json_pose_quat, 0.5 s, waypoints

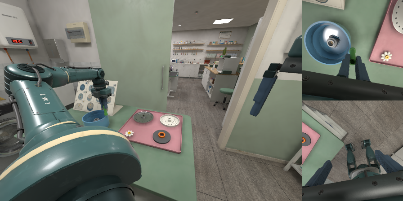R 351 33 377, 0 0 -100, 0 -100 0, 110. L 178 723 167, 0 -1 -100, 59 -81 0, 15. Base. Head 54 24. Camera 83 75 473, 53 74 -41, 81 -59 0
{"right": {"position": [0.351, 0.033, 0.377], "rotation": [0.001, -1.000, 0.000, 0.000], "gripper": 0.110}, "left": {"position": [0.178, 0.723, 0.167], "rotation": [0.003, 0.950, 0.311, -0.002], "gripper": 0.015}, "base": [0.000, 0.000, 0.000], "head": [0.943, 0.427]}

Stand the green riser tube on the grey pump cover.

{"left": {"position": [0.121, 0.784, 0.145], "rotation": [-0.003, 0.951, 0.308, -0.006], "gripper": 0.009}}
